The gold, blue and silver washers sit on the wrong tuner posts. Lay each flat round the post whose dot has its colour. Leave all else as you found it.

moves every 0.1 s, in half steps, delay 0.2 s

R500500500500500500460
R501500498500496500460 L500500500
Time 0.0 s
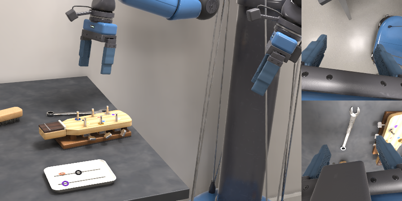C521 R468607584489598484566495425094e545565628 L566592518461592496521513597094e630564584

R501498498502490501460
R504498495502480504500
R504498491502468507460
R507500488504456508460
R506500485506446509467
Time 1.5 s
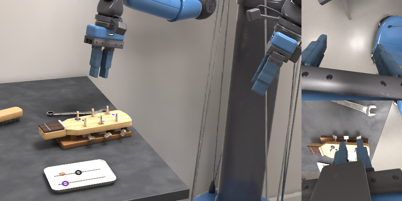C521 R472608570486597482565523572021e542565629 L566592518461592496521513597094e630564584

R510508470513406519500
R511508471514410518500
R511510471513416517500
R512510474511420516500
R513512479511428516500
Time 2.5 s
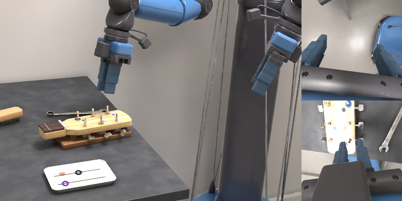C521 R478613556483597480430503572021e540565628 L566592518461592496521513597094e630564584

hold
R500500500500496500500
R500500500
hold
hold
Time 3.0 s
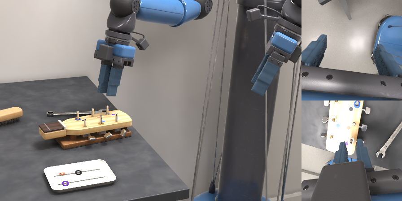C521 R479614556483597480423500564021e540565628 L566592518461592496521513597094e630564584

R500504497
R498512493
R494522491
R494530488
R497532490
R498530496
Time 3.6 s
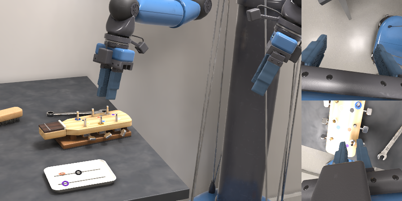C521 R478617554483597480423500564021e538566627 L566592518461592496521513597094e630564584

R498526499
R500524500
R500518500
R500512500
R500506500
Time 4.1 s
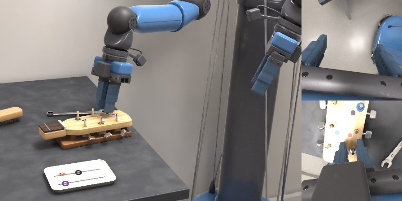C521 R477625553484597480423500564021e538566626 L566592518461592496521513597094e630564584

hold
R500502500500500500493
hold
hold
hold
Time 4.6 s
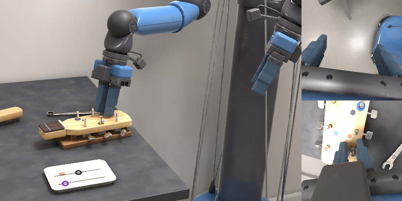C521 R477626553483597480423500564021e538566626 L566592518461592496521513597094e630564584

hold
hold
R500502500500500500504
hold
hold
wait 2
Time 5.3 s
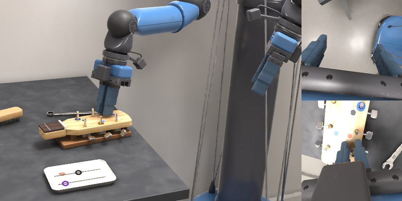C521 R477626553483596480423500564018e538566626 L566592518461592496521513597094e630564584

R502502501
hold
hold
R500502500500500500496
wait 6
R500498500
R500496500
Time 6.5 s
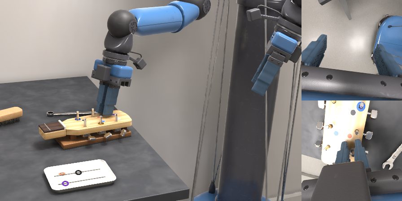C521 R477626553483596480423500564014e538566626 L566592518461592496521513597094e630564584

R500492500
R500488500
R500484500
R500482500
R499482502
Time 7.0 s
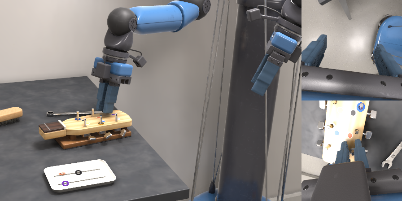C521 R477624553483596480423500564014e538566627 L566592518461592496521513597094e630564584

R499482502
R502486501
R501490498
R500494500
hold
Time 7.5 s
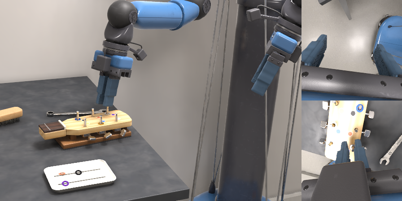C521 R477620553483596480423500564014e538566627 L566592518461592496521513597094e630564584

hold
R500500500500500500507
hold
hold
hold
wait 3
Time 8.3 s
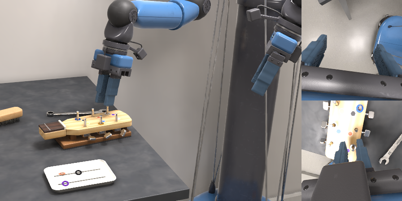C521 R477619553483596480423500564021e538566627 L566592518461592496521513597094e630564584

R500504500
R500510500
R500514500
R500518500
R500520500
R500520500
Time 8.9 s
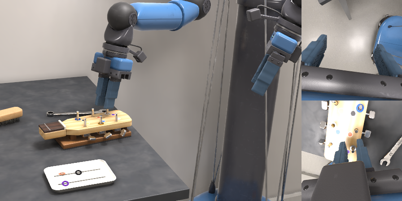C521 R477622553483596480423500564021e538566627 L566592518461592496521513597094e630564584

R502514501
R502510501
R500506500
hold
hold
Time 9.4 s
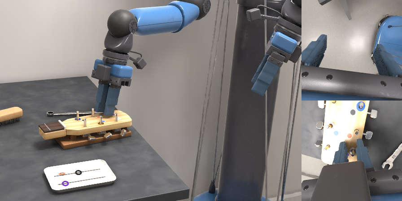C521 R477626553483596480423500564021e538566627 L566592518461592496521513597094e630564584

R500502500501498498492
hold
R500502500500500500500
hold
hold
hold
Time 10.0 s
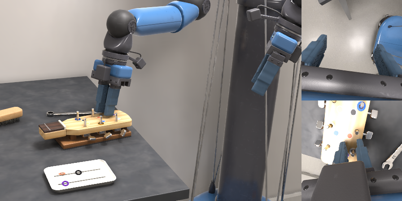C521 R477626553484597480422500563021e538566626 L566592518461592496521513597094e630564584

R500502500500500500504
hold
hold
hold
hold
hold
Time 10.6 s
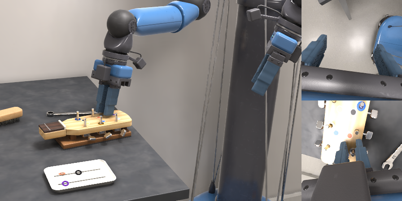C521 R477626553484597480422500563018e538566626 L566592518461592496521513597094e630564584

R500502500500500500496
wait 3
R500500500
hold
R500496500
R500492500
R500488500
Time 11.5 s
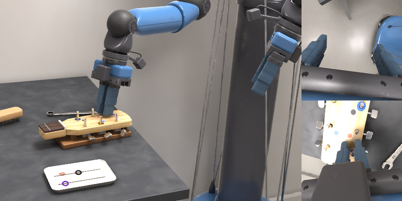C521 R478626553484597480422500563014e538566626 L566592518461592496521513597094e630564584

R500484500
R500482503
R499482502
R500482500
R500484500
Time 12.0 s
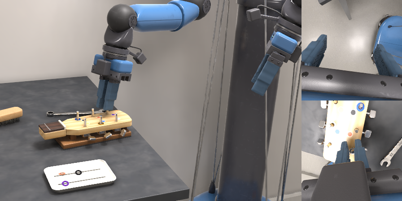C521 R477622553484597480422500563014e538566627 L566592518461592496521513597094e630564584

R500490500
R500496500
hold
hold
R502498497
R504496495
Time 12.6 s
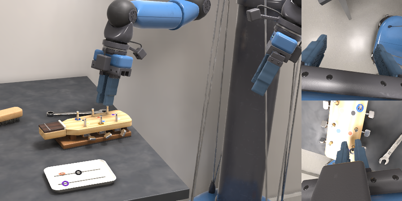C521 R477619553484597480422500563014e538566626 L566592518461592496521513597094e630564584

R504496491
R508498486
R510498483
R510498480
R511498478
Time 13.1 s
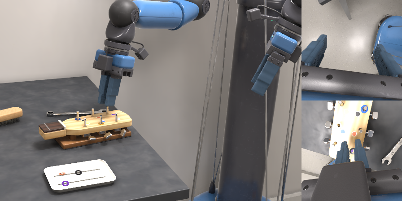C521 R479619550484597480423500563014e537566626 L566592518461592496521513597094e630564584

R514500478
R513500479
R510500480
R509500482
R509502484
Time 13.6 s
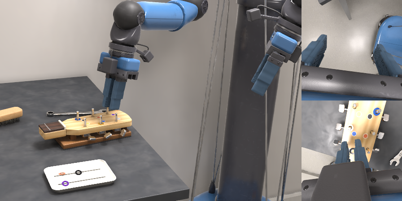C521 R482619545484597480423500563014e535566624 L566592518461592496521513597094e630564584

R506502489
R505502494
hold
hold
R500500500
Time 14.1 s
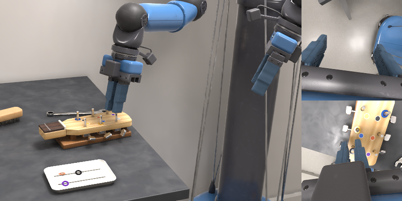C521 R484619541484597480422500563014e534566622 L566592518461592496521513597094e630564584

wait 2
R500502500
R500504500
R500506500
R500508500
R500512500
R500514500
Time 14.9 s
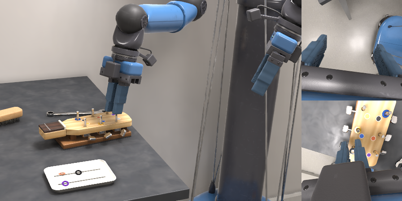C521 R484621541484597480422500563014e534566622 L566592518461592496521513597094e630564584

R500518500
R502518501
R500514500
R502510501500500500507
R500504500
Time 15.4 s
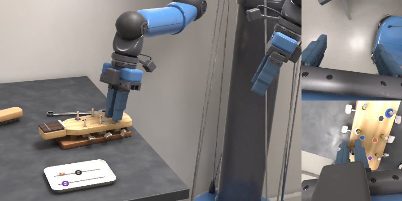C521 R484625541484597480422500563014e534566622 L566592518461592496521513597094e630564584

hold
hold
hold
hold
R500492500
R500482500
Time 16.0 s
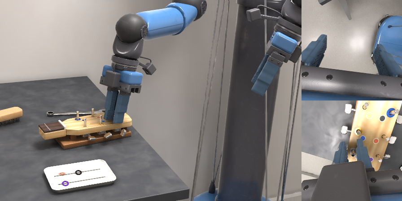C521 R484626541484597480423500563021e534566622 L566592518461592496521513597094e630564584

R502472501
R499468502
R491468496500498500500
R482472491500496500500
R474484488500494500500
